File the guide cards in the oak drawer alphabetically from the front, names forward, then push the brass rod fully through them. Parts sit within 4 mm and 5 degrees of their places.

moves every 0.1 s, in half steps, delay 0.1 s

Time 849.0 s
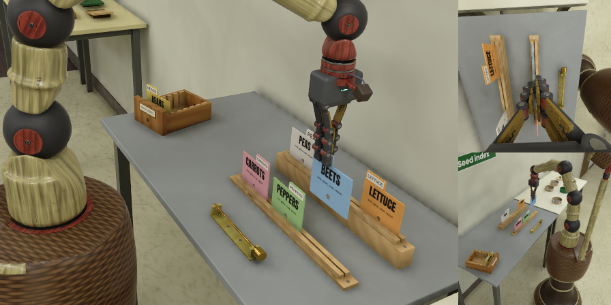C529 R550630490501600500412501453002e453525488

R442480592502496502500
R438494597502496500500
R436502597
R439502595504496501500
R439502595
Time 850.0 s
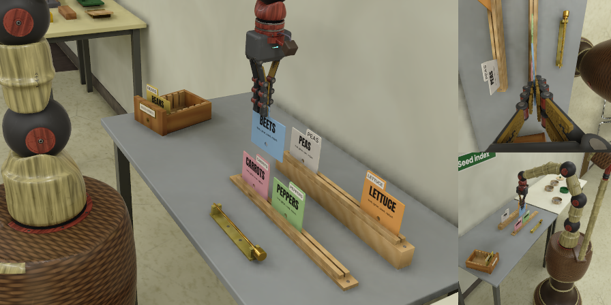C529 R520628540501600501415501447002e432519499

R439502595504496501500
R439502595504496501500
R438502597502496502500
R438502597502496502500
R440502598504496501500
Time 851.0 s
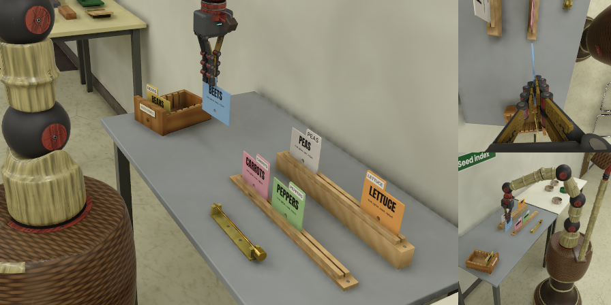C529 R489630590500600503419502441002e428521513

R441502596503496503500
R441502596
R441504596502496500500
R441504596502496500500
R440504598504496501500
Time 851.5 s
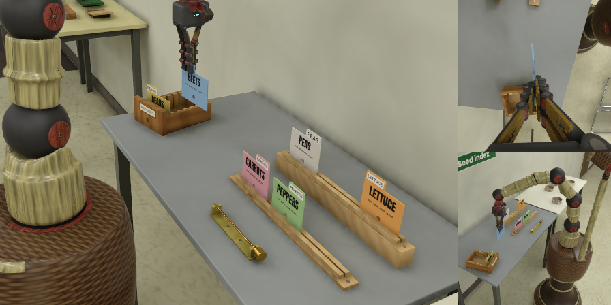C529 R474631615499600503421501438002e427524526

R442502598504496501500
R443502596503496503500
R443504594503496503500
R444512592504496501500
R446522589504496501500
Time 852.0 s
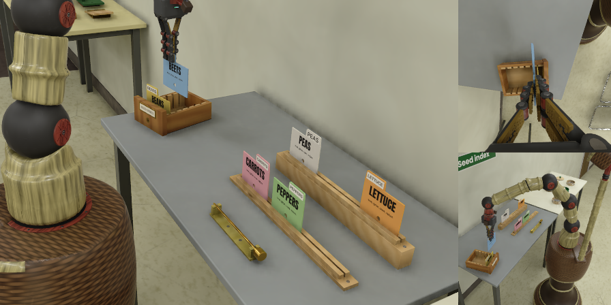C529 R458633641498600504423501436002e426531542

R456544570
R471560549502498500500
R487554524
R497536505
R501516496
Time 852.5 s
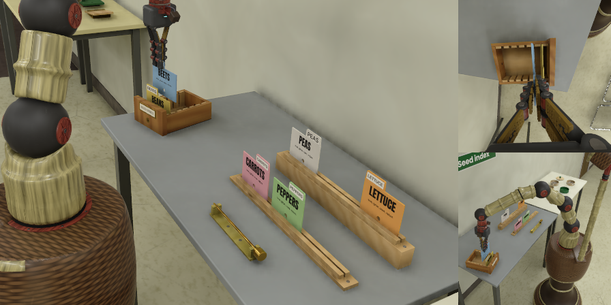C529 R449645656498600505425502434002e424540556

R501504494502500500500
hold
R502498498
hold
R503506497
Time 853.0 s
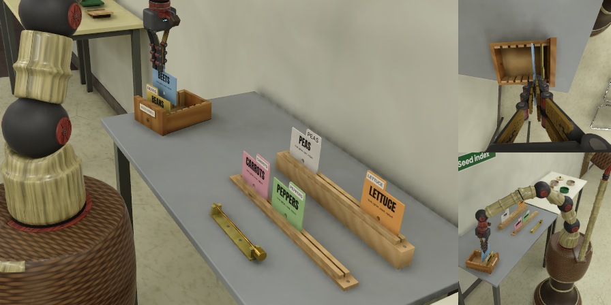C529 R449646656498600506425502434002e425540556

R503512495502500502500
R503516495
R503514497
R500514498
R500512498
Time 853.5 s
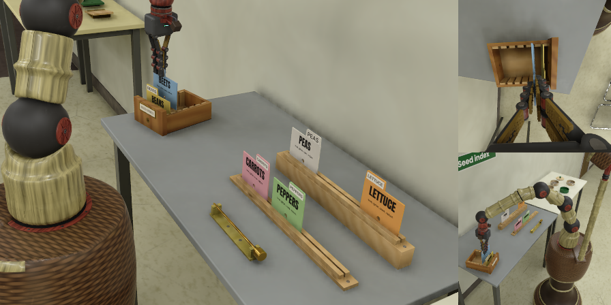C529 R450650655497600506425502434002e425542557

R503510495
R504508493
R501512496498500498500
R498518500497500497500
R493532505493500494500
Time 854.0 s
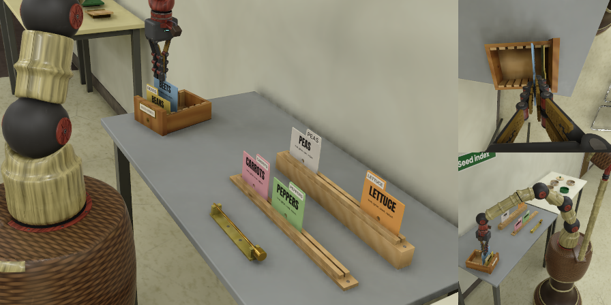C529 R450654655498600505425502434002e426543558

R492540507493500492500
R495540503495500495500
R498532498
R501520496
R501512496
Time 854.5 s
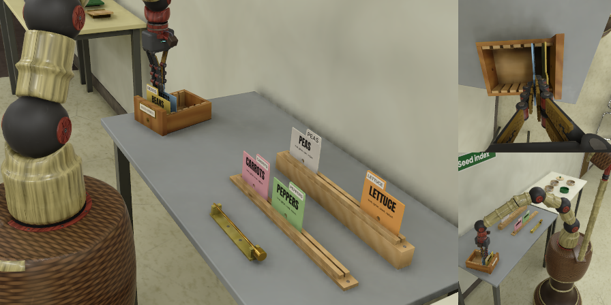C529 R449664657501600501425501434002e425548564

hold
R500500498
hold
hold
R501498496500500500510
R501498496500500500506
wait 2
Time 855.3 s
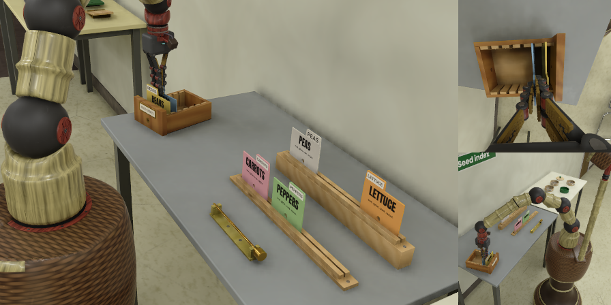C529 R449666657501600501425502434002e425549565

hold
R500498498
hold
hold
hold
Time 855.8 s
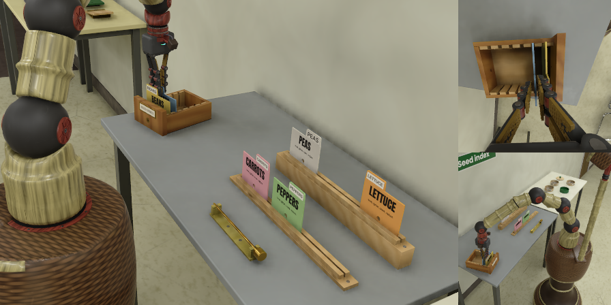C529 R449666657501600501425502434012e425549565

hold
hold
hold
R503494495
hold
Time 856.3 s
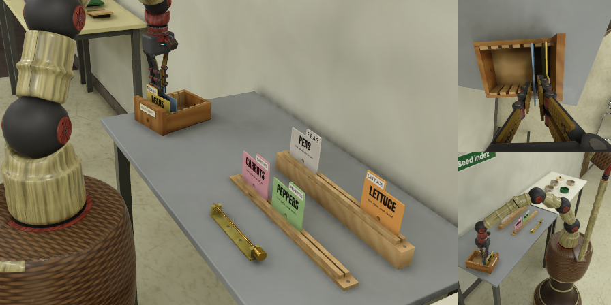C529 R449666657501600501425502434012e425549565

hold
hold
hold
R500484498
R503468495
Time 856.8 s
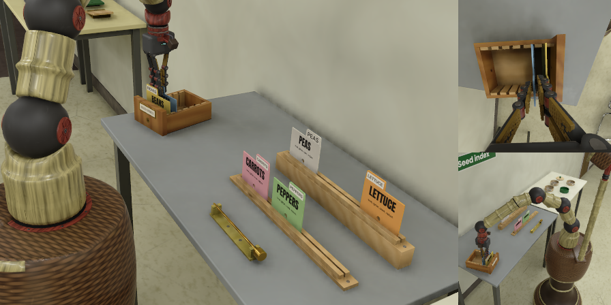C529 R449666656501600501425501434012e425549564

R512448480
R523440460500502500510
R541448433500504500500
R555468414500506500500
R562484403500506502500
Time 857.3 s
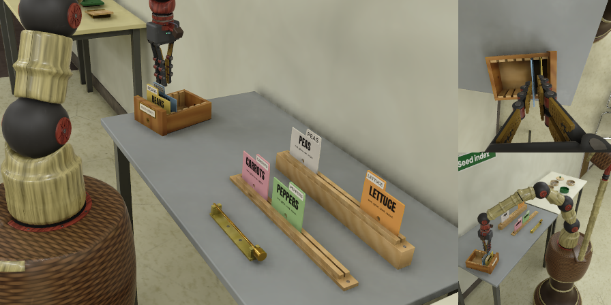C529 R455654647502600501423502436012e426541556

R562490401498506502500
R562494403
R562496403498504500500
R560496400498506500500
R562496401498506500500
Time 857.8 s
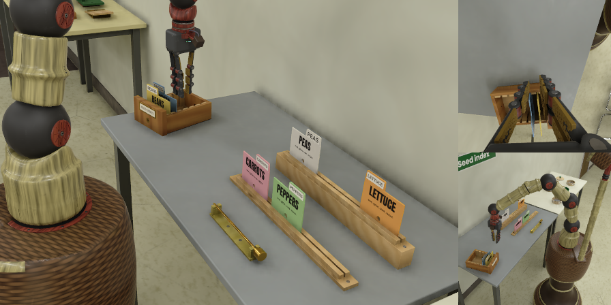C529 R471653622501600501421501439022e430533540

R562496401498506500500
R562496401498506500500
R562496403498506500500
R562496403498506500500
R562496401498506500500
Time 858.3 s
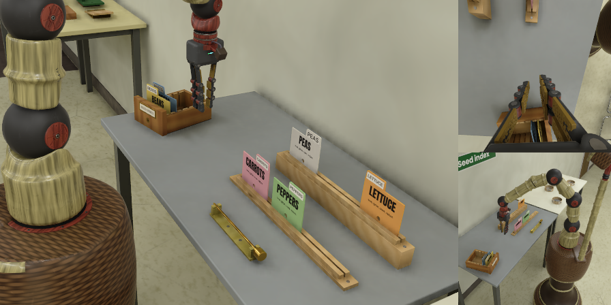C529 R488653596500600501417501444022e434528526

R562496401498506500500
R562496403498506500500
R562498403498506500500
R564496403498506498500
R562496401498504498500
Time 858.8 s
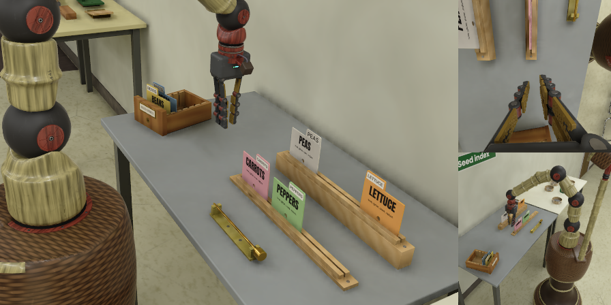C529 R504653571499600501414500448022e437526516

R562498401498504500500
R559500404498506500500
R558502410498506500500
R550504421498504500500
R535506442
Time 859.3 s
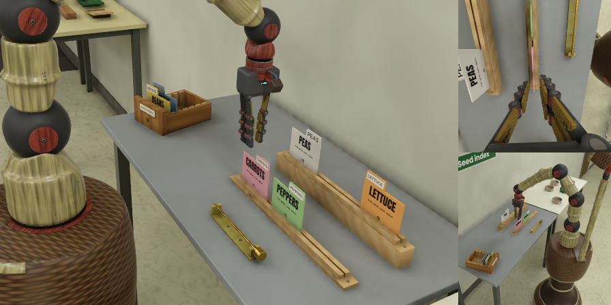C529 R520653547499600501412500452022e442526507

R520506465498502498500
R507504485
R501498496
hold
hold
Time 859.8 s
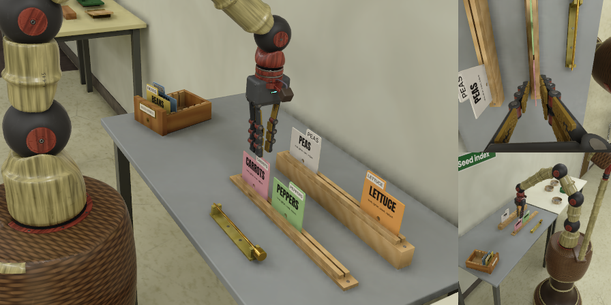C529 R524655540500600500412500453022e445526505

hold
hold
R496498501
hold
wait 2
R496504499
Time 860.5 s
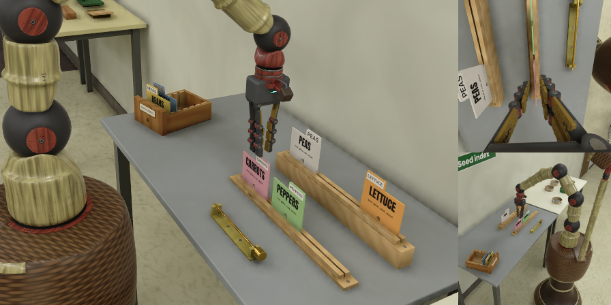C529 R524655540500600500412500453022e445526506

R496516499
R494532501498500500500
R494542501498500498478
R496538499
R496524499
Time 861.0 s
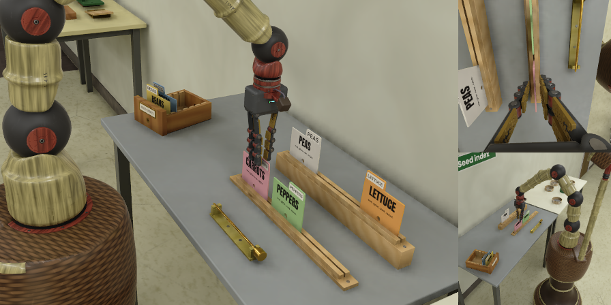C529 R523663541500600499412500453022e448528507

R497508497
hold
hold
hold
hold
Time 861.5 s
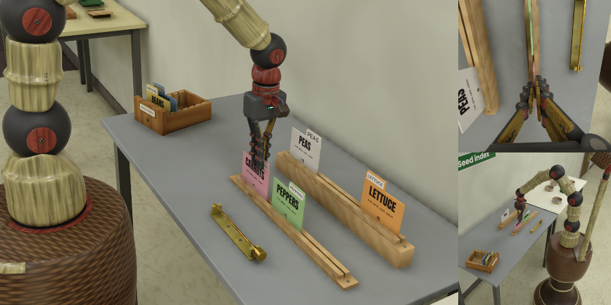C529 R523665540501600500412501453003e449529508

hold
R498484500
R495470503
R485454523500498500500
R472448547
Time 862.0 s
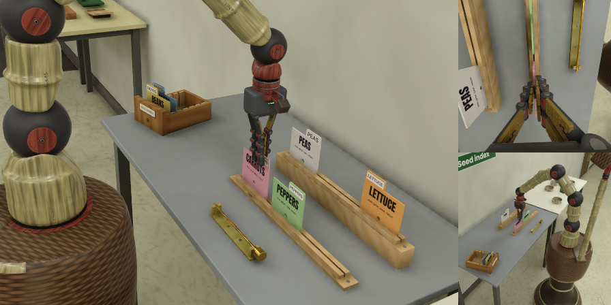C529 R523662541501600500412501453002e448529507

R458450571502496500500
R449458587502494500500
R445464595502494502500
R447464597503494503500
R445466595503494503500
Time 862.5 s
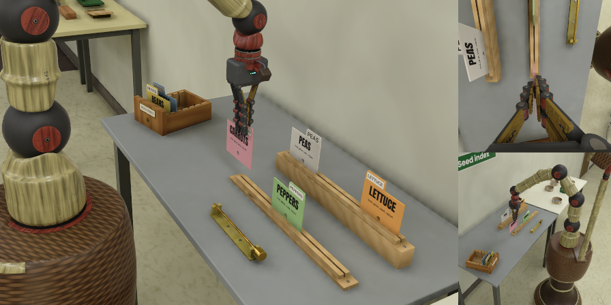C529 R512651562501600500414501449002e440525511

R443468594504494501500
R443468596504494501500
R445468597503494503500
R447468597503494503500
R447468595504494501500
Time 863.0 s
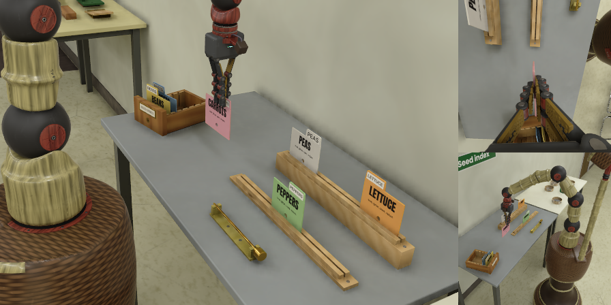C529 R497643587500600501417501445002e435524518

R445468595504494501500
R445468595503494503500
R445468595503494503500
R447468597504494501500
R447470597504494501500
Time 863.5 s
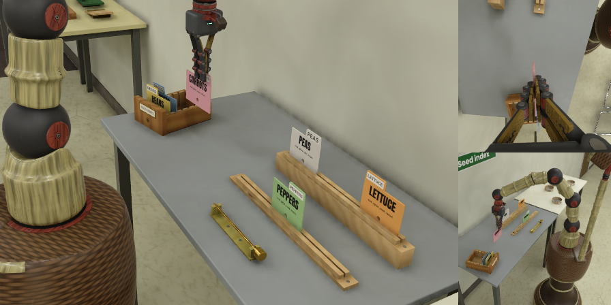C529 R483635613499600503420501440002e432526527

R447472595503494503500
R447478595503494503500
R445490595
R447510593504494501500
R451532586504494501500
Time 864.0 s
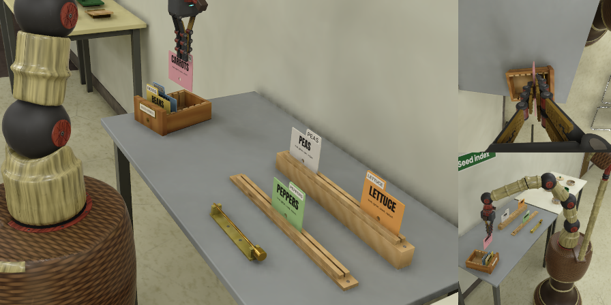C529 R468630638498600504423501437002e430531541

R464558562
R480570539502498500500
R493560515
R500538502
R501518494
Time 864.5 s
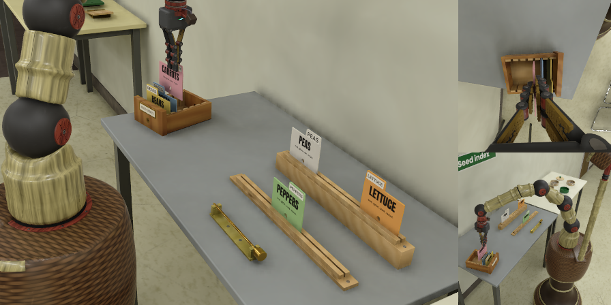C529 R461645652498600505425502434002e429540554

R501504494502500500500
hold
hold
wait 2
R503496497
R505496495
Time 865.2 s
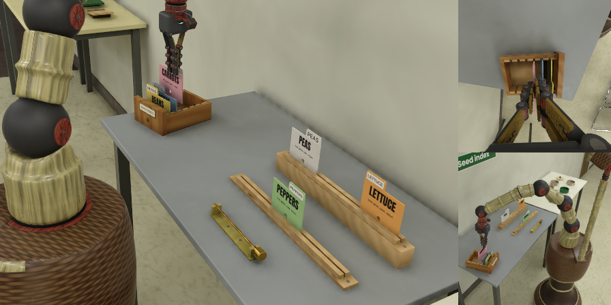C529 R461647651498600506425502434002e430540555

hold
hold
hold
R500504498500498502500
R500512498500496502500
R501518496
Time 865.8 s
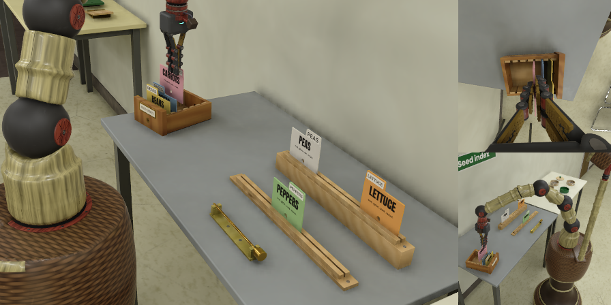C529 R462647651497600506425502434002e430541555

R501516496
R501512496
R501510496
R501510494
R503510495
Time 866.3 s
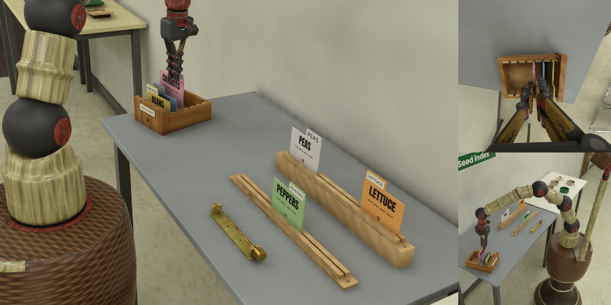C529 R462652651497600505426501433002e431542556

R501512496498500500500
R498516500495500497500
R493526505493500494500
R492536507493500492500
R495538503495500495500
